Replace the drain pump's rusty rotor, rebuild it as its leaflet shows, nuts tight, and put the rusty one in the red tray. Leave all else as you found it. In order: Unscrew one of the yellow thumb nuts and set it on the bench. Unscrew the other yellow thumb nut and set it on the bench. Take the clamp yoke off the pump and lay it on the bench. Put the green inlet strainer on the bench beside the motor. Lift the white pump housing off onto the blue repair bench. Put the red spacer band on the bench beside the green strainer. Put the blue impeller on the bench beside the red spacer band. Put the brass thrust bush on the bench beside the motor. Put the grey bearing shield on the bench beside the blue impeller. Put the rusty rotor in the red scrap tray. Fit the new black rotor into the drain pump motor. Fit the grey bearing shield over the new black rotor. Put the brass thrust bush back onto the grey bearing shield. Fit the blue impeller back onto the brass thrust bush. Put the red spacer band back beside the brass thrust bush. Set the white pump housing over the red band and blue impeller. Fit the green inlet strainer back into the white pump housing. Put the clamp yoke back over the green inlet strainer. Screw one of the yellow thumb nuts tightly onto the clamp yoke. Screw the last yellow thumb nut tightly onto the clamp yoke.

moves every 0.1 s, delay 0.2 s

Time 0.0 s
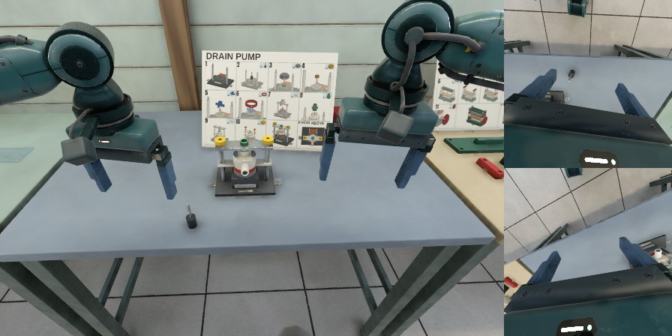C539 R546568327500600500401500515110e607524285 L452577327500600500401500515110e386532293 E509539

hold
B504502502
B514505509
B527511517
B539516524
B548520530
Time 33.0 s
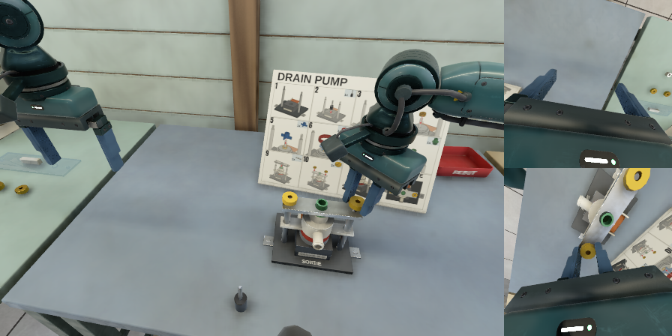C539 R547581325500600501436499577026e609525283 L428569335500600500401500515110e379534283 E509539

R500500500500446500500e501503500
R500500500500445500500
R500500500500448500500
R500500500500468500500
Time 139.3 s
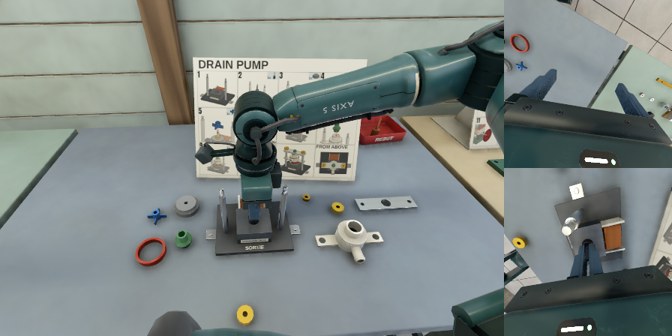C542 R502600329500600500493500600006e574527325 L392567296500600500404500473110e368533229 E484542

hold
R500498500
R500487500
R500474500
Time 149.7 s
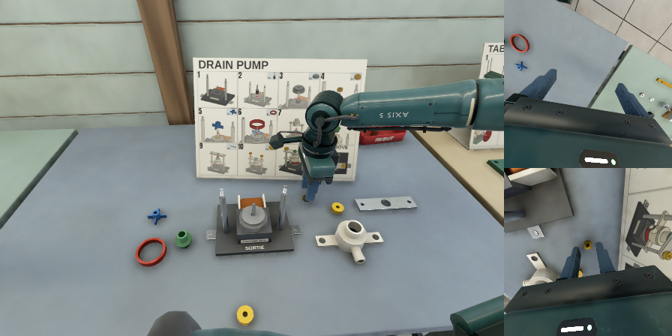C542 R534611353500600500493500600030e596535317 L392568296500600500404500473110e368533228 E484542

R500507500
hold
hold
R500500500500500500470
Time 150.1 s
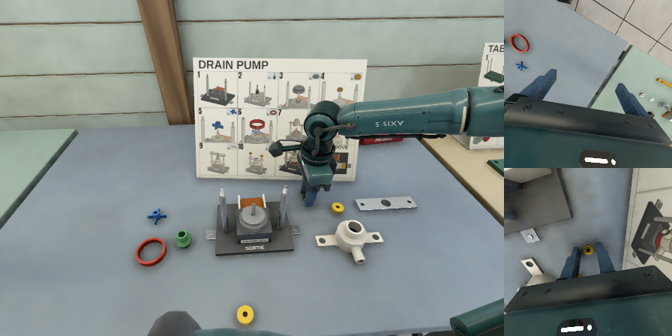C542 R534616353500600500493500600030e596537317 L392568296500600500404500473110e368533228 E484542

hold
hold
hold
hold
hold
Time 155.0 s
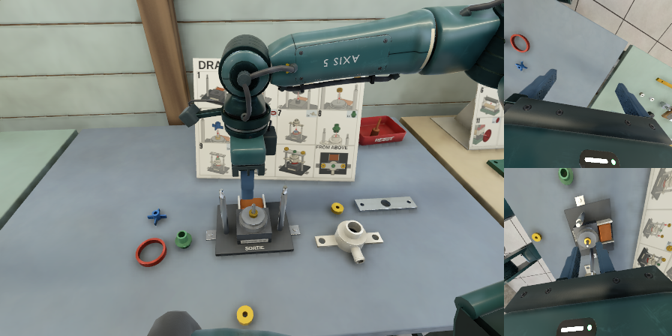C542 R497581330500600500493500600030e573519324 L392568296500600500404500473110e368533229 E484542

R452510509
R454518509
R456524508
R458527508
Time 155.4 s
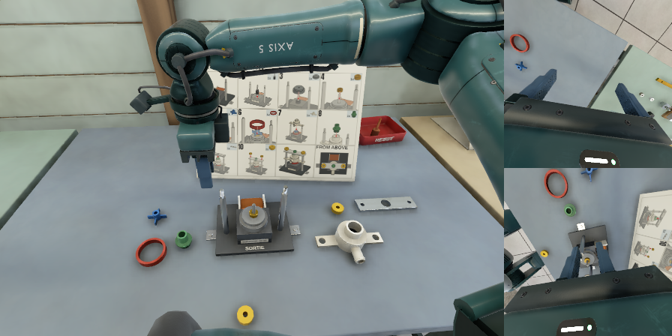C542 R478580333500600499493501600030e555518326 L392568296500600500404500473110e368533228 E484542

R459530508
R461532508
R464535507
R467536506
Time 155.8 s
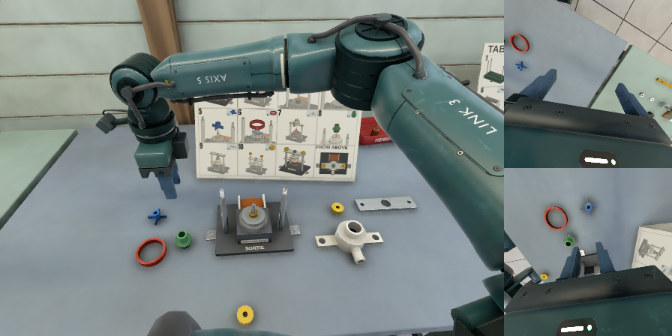C542 R460592336500600499493501600030e535526325 L392568296500600500404500473110e368533228 E484542

R476532505
R486526503
R495515502
R499505501
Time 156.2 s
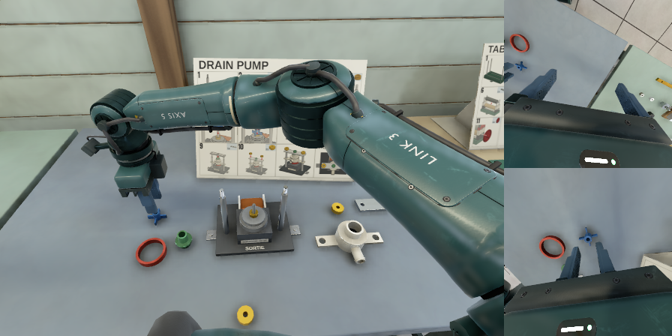C542 R448605339500600499493501600030e520537321 L392568296500600500404500473110e368533228 E484542

R500501501501500500500
hold
R500501500
R500506500
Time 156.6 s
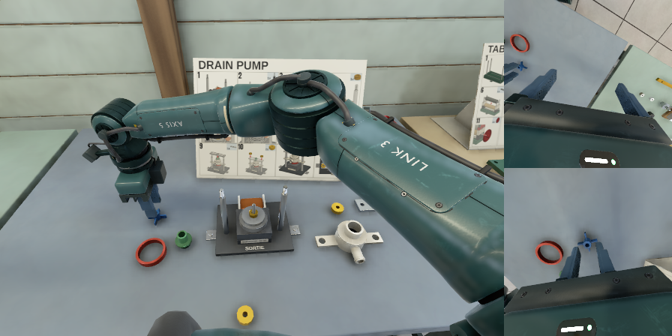C542 R447608339500600500493500600030e518539320 L392568296500600500404500473110e368533228 E484542

R500511500
R499513499
R500511499
R500507500
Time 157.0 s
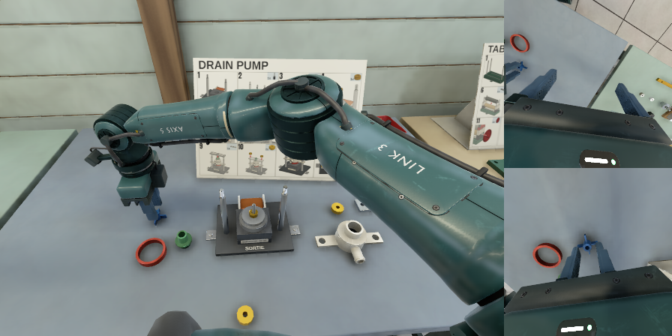C542 R447611339500600500493500600030e517541320 L392568296500600500404500473110e368533228 E484542

hold
hold
R500500499500500500470
hold
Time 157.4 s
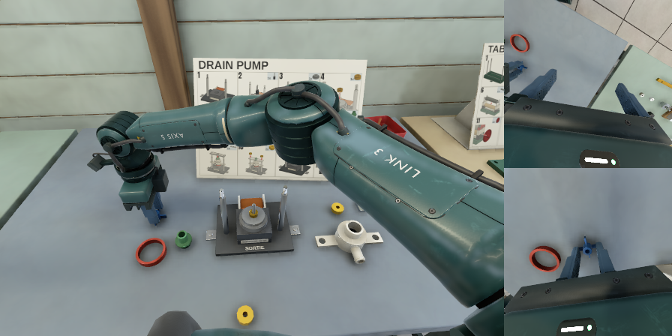C542 R447614339500600500493500600030e517542319 L392568296500600500404500473110e368533228 E484542

hold
R500499501
hold
R500500500
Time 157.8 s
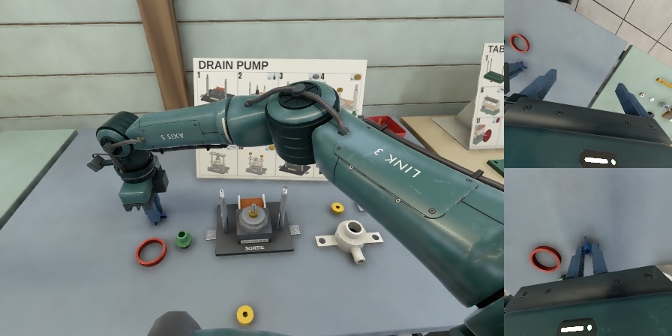C542 R447614339500600500493500600015e517542319 L392568296500600500404500473110e368533228 E484542

hold
hold
R500500500
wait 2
R505485499
R512470498
R522461497e528468510
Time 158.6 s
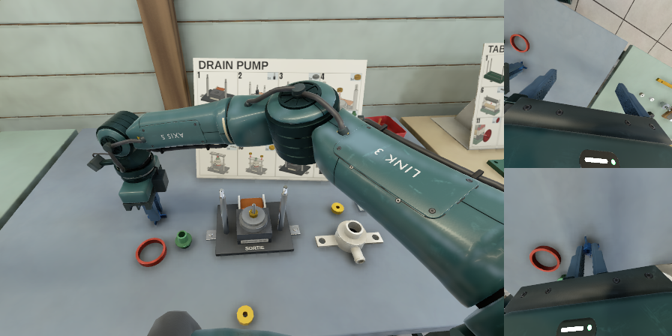C542 R447613339500600500493500600015e517542319 L392568296500600500404500473110e368533228 E484542

R531461494e535468511
R536461493e540471510
R537461493
R539464493
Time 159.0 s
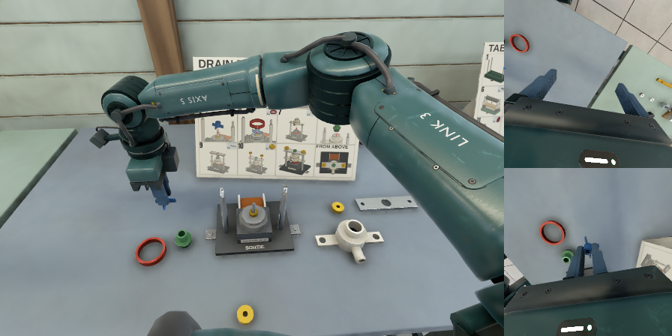C542 R458596337500600501493499600015e528530324 L392567296500600500404500473110e368533228 E484542

R540466493
R543468493
R545471492
R547478491
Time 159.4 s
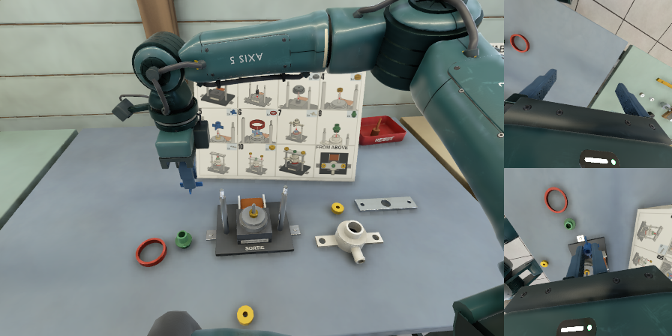C542 R475581334500600501493499600015e546520326 L392568296500600500404500473110e368533228 E484542

R548487491
R542506492e541501493
R533523494
R520531497
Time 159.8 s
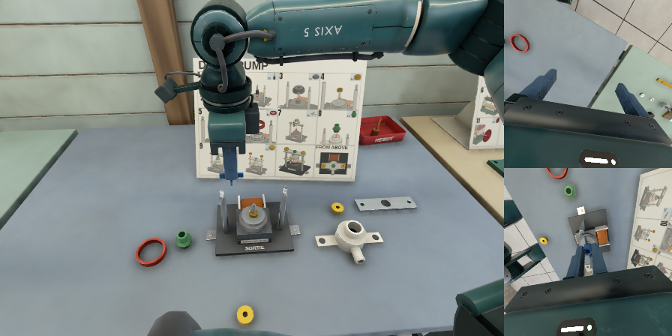C542 R495573330500600501493499600015e567515324 L392568296500600500404500473110e368533228 E484542

R508528499
R502517499
hold
hold
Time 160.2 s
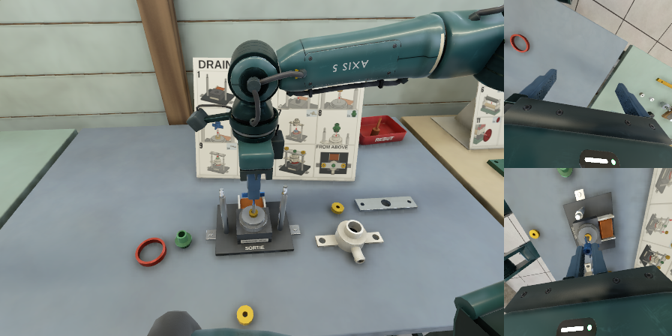C542 R502585328500600500493500600015e576520323 L392568296500600500404500473110e368533228 E484542

hold
R500506501
R500512500
R500514500
R499514500
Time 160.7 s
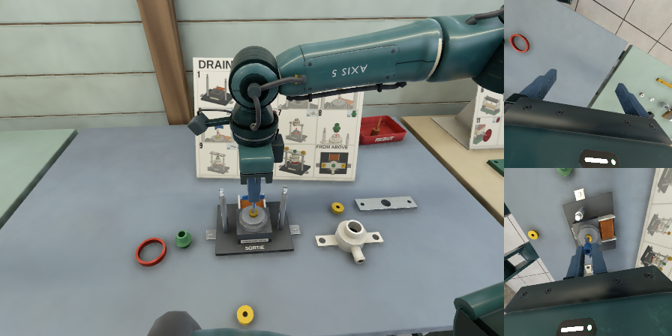C542 R502586329500600500493500600015e576521323 L392568296500600500404500473110e368533229 E484542

R499515500
R500516500
R500511500
hold
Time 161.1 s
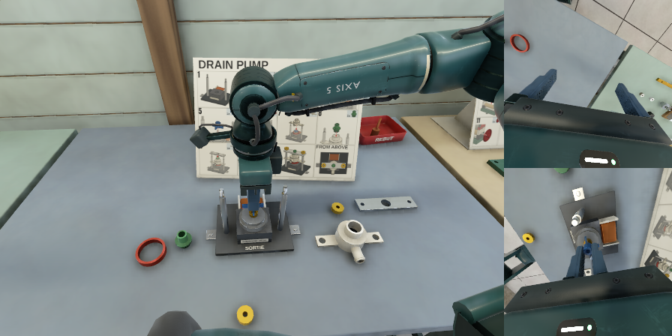C542 R502593329500600500493500600015e575524324 L392568296500600500404500473110e368533229 E484542

hold
hold
R500500500500500500513
hold
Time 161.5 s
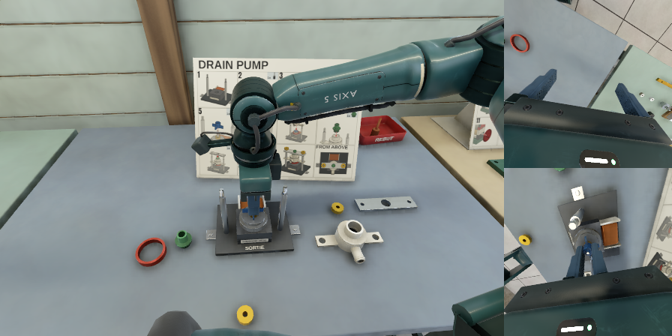C542 R502595329500600500493500600015e575525325 L392568296500600500404500473110e368533229 E484542

hold
hold
R500498500
R500486500
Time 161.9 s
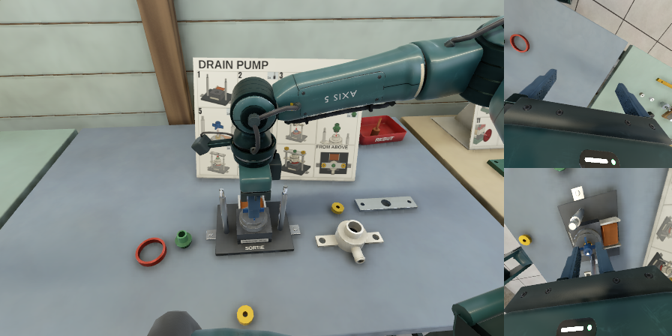C542 R502595329500600500493500600028e575525325 L392568296500600500404500473110e368533228 E484542

R498472500e501485496
R491462498e494479496
R482459496500500500540e485479498
R468471494500500500540e471485502
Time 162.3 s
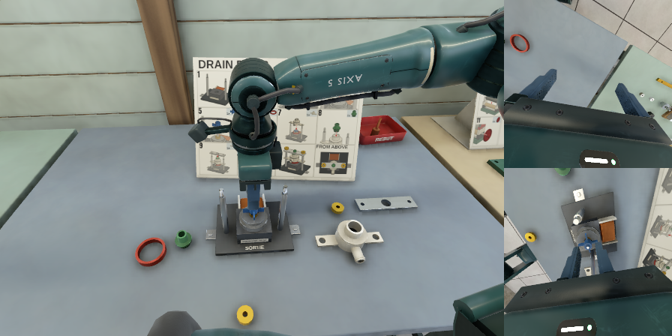C542 R501587328500600500493500600028e575522324 L392567296500600500404500473110e368533228 E484542

R457489491499500500536e458491504
R452505489
R453515489
R455524489
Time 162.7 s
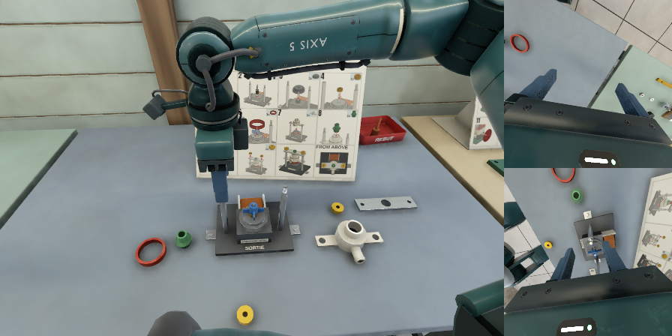C542 R486577325500600500493500600056e563515324 L392568296500600500404500473110e368533228 E484542

R457529490
R459532491
R461535491
R465539492
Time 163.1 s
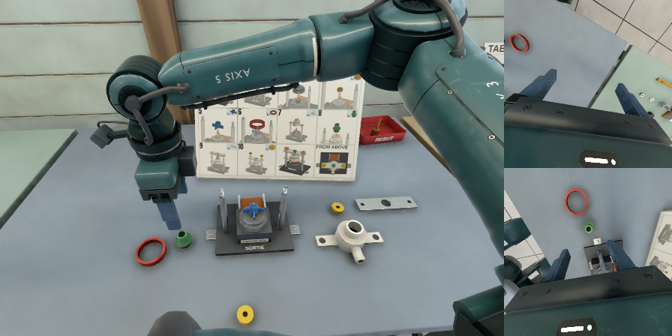C542 R467588321501600499493501600070e542520325 L392568296500600500404500473110e368533228 E484542

R470540493
R479536495501500501500
R489528498
R496516500
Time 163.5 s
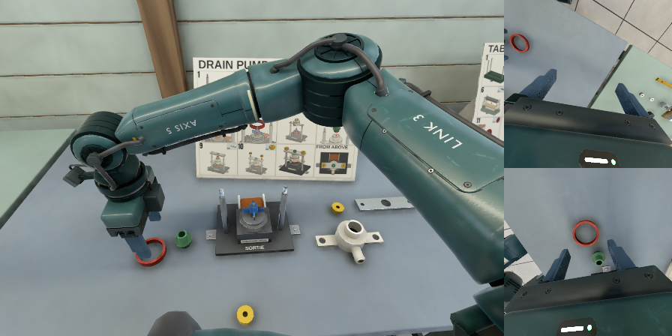C542 R452604317501600499493501600070e525530322 L392568296500600500404500473110e368533228 E484542

R499506500
hold
hold
R501506500
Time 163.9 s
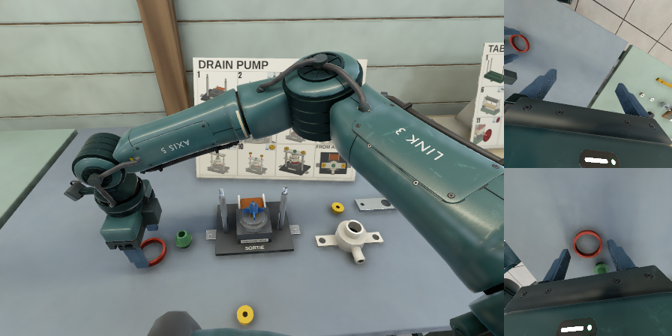C542 R450610317500600500493500600070e522535321 L392568296500600500404500473110e368533228 E484542

R501512500
R500513500
R500511500
R500507500
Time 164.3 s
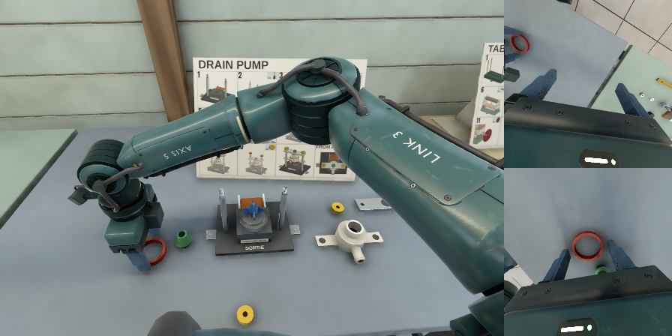C542 R450613317500600500493500600070e522536322 L392568296500600500404500473110e368533228 E484542

hold
hold
R500499500500500500460
R500499500500500500460
R500500500500500500460
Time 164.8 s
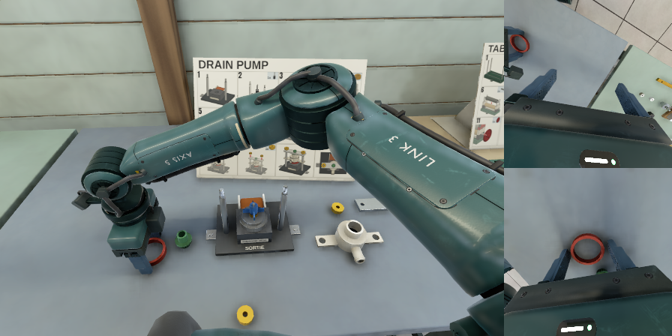C542 R450616317500600500493500600070e521538321 L392568296500600500404500473110e368533228 E484542

R500500500500500500460
R500500500500500500490
R500500500500500500490
R500500500500500500490
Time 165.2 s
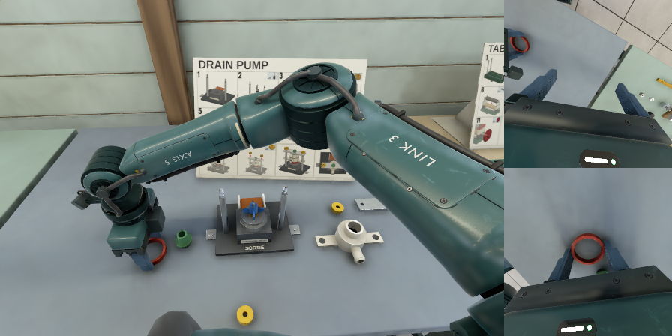C542 R450616317500600500493500600057e521538321 L392568296500600500404500473110e368533228 E484542

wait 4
R504486501
R510471503
R519461505
R526460506
R530459507e532471505
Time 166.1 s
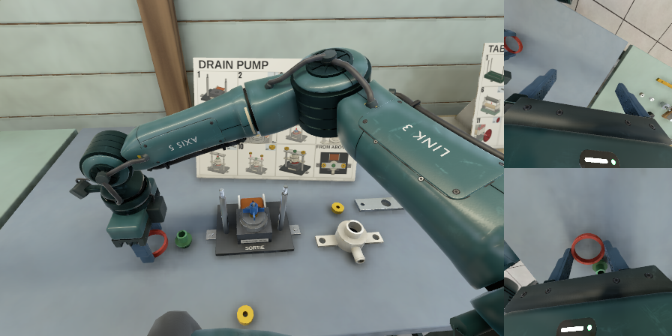C542 R453607318500600500493500600057e524534323 L392568296500600500404500473110e368533228 E484542

R531461507
R533462507
R535464508
R537466509
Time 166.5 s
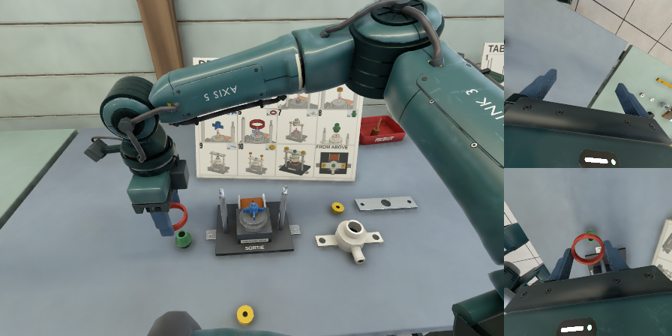C542 R467590321499600500493500600057e538522325 L392568296500600500404500473110e368533229 E484542

R540468509
R542474510
R544482511
R542499510
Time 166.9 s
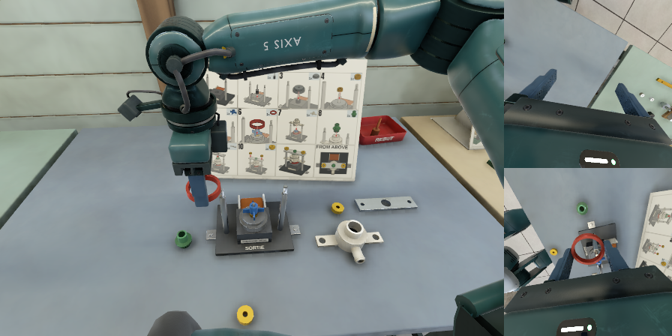C542 R483575324499600500493500600057e556515325 L392568296500600500404500473110e368533228 E484542

R536518508
R524535505e519515500
R513544502e508517503
R505540500e502516504
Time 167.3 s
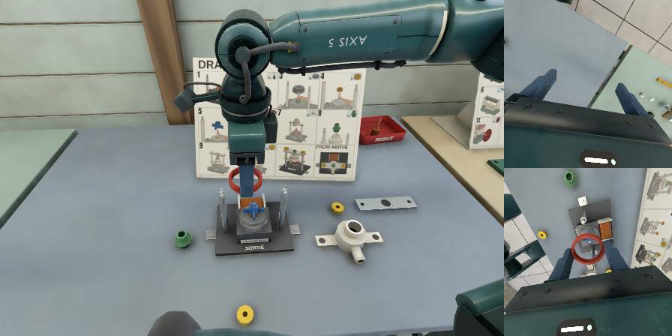C542 R500578328499600500493500600057e573517323 L392568296500600500404500473110e368533228 E484542

R502530500
R500515500
R499505500
R500500500
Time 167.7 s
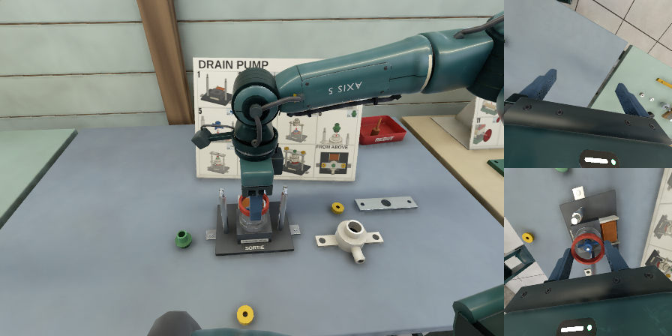C542 R502593328500600500493500600057e575523324 L392568296500600500404500473110e368533228 E484542

hold
R500501500
R500508500
R500514500
R499514500
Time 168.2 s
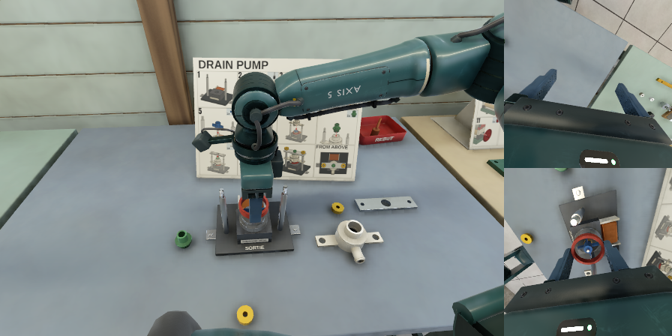C542 R502594329500600500493500600057e575524324 L392568296500600500404500473110e368533228 E484542

R499511500
R500509500
R500508500
R500505500
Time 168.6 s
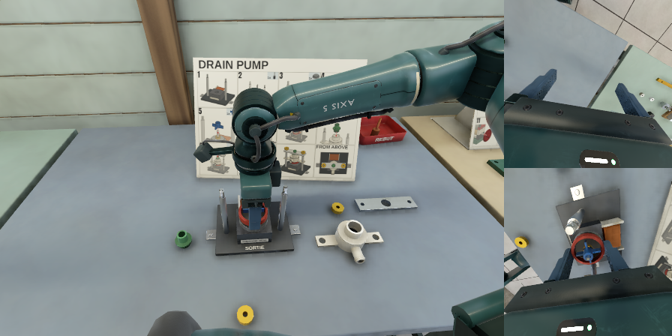C542 R502600328500600500493500600057e574527325 L392568296500600500404500473110e368533228 E484542

hold
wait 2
R500500500500500500513
hold
hold
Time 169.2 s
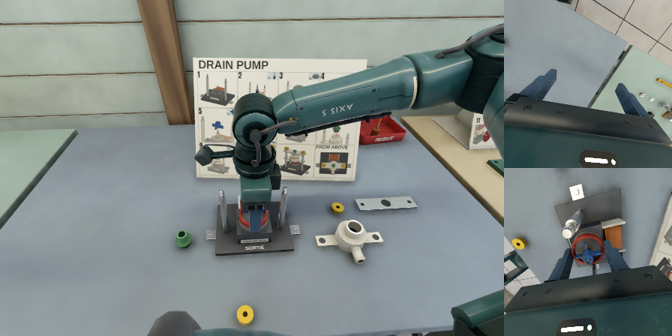C542 R502601329500600500493500600057e574528325 L392568296500600500404500473110e368533229 E484542

hold
R500498500
R500487500
R500474500
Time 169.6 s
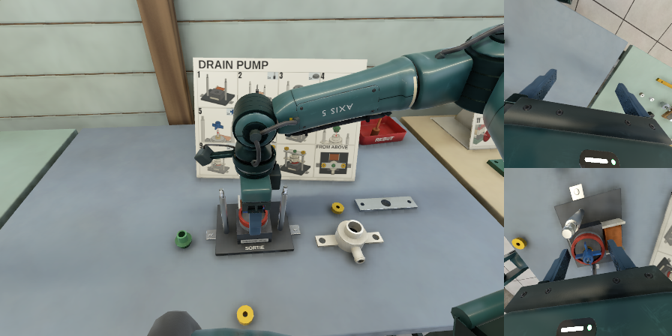C542 R502601329500600500493500600070e574528325 L392568296500600500404500473110e368533228 E484542

R501466500
R505463500
R518462499e518483489
R532465498500500500476e532485483
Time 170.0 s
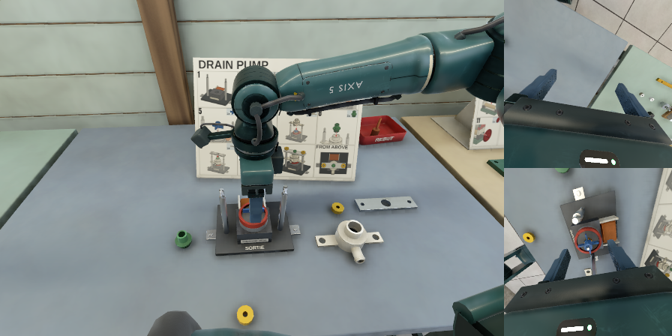C542 R502589328500600500493500600070e576524324 L392568296500600500404500473110e368533228 E484542

R543478497e541495480
R550491496e547504476
R552504495
R552513495
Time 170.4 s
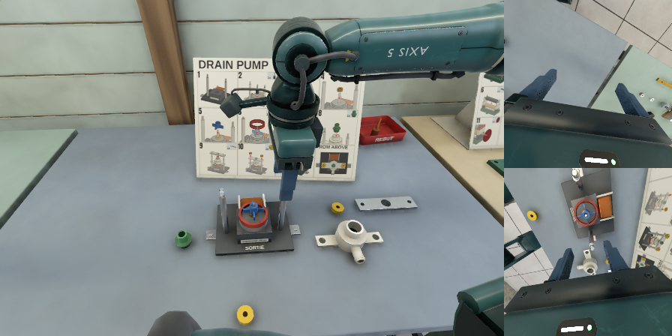C542 R517577327499600500493500600052e589519317 L392568296500600500404500473110e368533228 E484542

R550520496
R547525496
R542532496
R535537496
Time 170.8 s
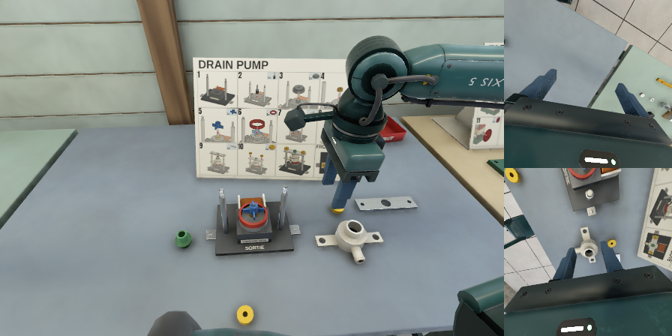C542 R539584325499600500493500600046e609526305 L392568296500600500404500473110e368533228 E484542

R523536497500500499500
R510529499
R503516500
R501505500
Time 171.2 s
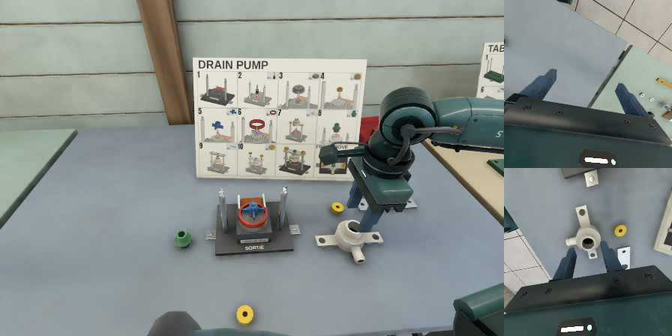C542 R552599324500600500493500600046e620536293 L392567296500600500404500473110e368533228 E484542

hold
hold
R500507500
R500514500
R500516500
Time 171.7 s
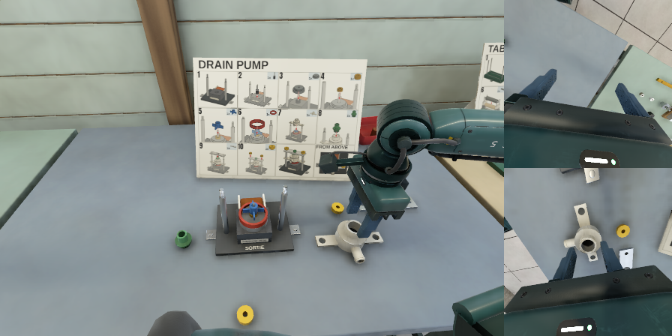C542 R552601324500600500493500600046e620537293 L392568296500600500404500473110e368533228 E484542

R499513499e498499503
R499508499
R500502500
hold
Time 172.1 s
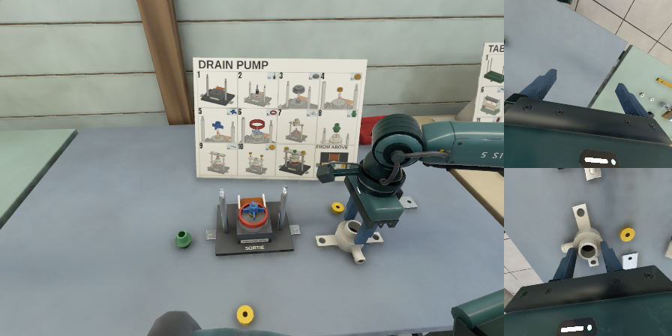C542 R552608324500600500493500600046e619538294 L392568296500600500404500473110e368533228 E484542

R500499500500500500460
R500500500500500500460
R500500500500500500460
hold
hold
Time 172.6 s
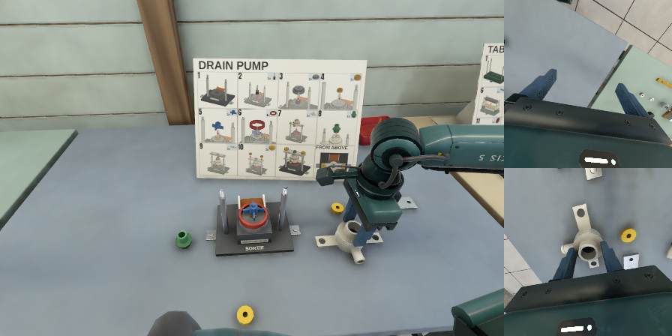C542 R552608324500600500493500600046e619538294 L392568296500600500404500473110e368533228 E484542

R500500500500500500464
hold
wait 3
R499485501
R498468501
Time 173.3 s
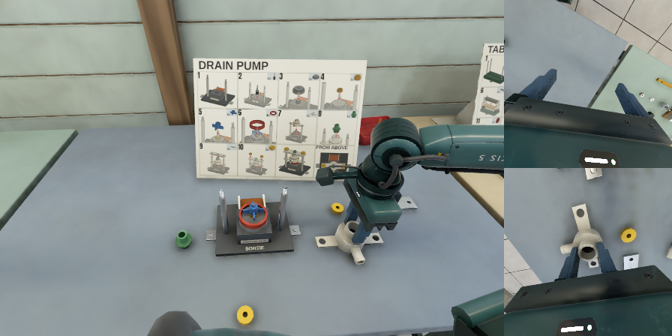C542 R552608324500600500493500600033e619538294 L392568296500600500404500473110e368533228 E484542

R495457501
R491453501
R484452502
R478454503e484477517
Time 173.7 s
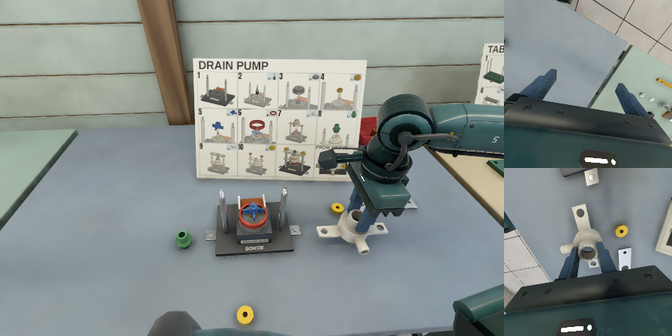C542 R551597324500600500493500600033e620535294 L392568296500600500404500473110e368533228 E484542

R472460503e478473521
R466463504
R460471504
R455477504
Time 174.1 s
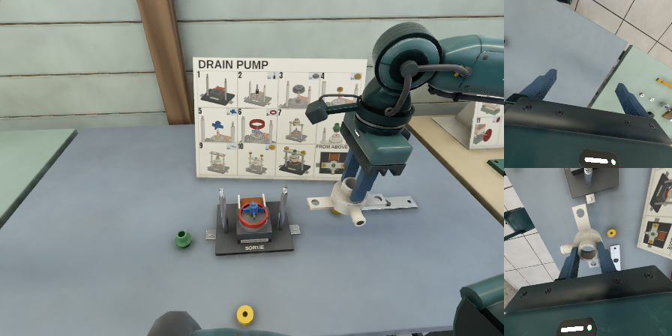C542 R542577325500600500493500600033e613526300 L392568296500600500404500473110e368533228 E484542

R452484504
R451491505e456482522
R451499505500501501500e456486519
R453506505e457492517
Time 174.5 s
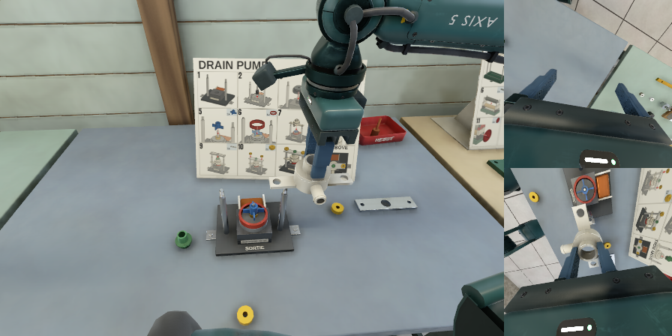C542 R523566327501600500493500600033e596516312 L392568296500600500404500473110e368533228 E484542

R466513503
R480516502
R491511501
R497504501
